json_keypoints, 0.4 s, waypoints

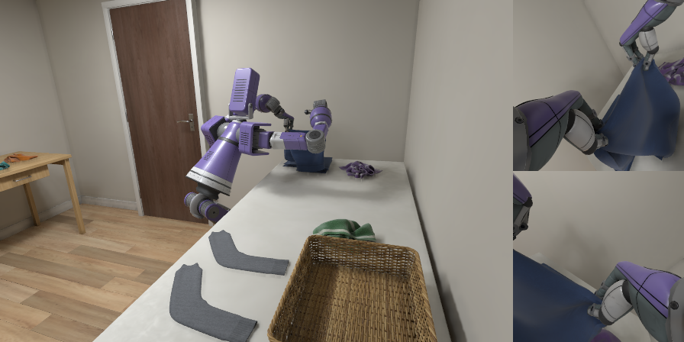R 547 -254 1028, 15 8 -99, 87 47 17, 1, tips 20 33 124, 21 50 126, 4 48 126, -13 47 122. L 445 -77 1029, 10 0 -99, -99 2 -10, 3, tips 16 -32 124, 22 -50 126, 5 -49 126, -13 -48 122. Base. Camera -969 -1476 1393, 60 74 -30, 77 -64 -5
{"right": {"points": [528.8, -263.8, 1146.6, 537.8, -259.2, 1026.6, 556.3, -249.3, 1030.3], "thumb": [19.7, 32.6, 124.0], "index": [21.1, 50.1, 125.6], "middle": [4.3, 47.6, 125.7], "ring": [-13.0, 47.0, 122.1]}, "left": {"points": [432.8, -76.8, 1148.1, 433.7, -77.1, 1027.6, 456.2, -77.7, 1029.9], "thumb": [16.2, -32.0, 124.2], "index": [21.9, -50.0, 125.6], "middle": [5.1, -49.3, 126.4], "ring": [-13.0, -47.8, 122.0]}, "base": [0.0, 0.0, 0.000]}

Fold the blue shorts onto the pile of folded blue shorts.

{"right": {"points": [562.6, -246.1, 1109.4, 567.6, -243.4, 989.1, 584.9, -233.6, 991.7], "thumb": [20.4, 71.6, 103.8], "index": [18.2, 24.4, 112.0], "middle": [5.2, 34.5, 117.9], "ring": [-12.9, 46.8, 122.0]}, "left": {"points": [465.0, -61.9, 1111.4, 462.6, -61.4, 991.0, 482.6, -60.7, 992.2], "thumb": [20.6, -73.3, 103.3], "index": [17.4, -24.1, 111.3], "middle": [5.0, -34.9, 118.3], "ring": [-12.4, -46.4, 121.9]}, "base": [-0.2, 0.1, 0.000]}
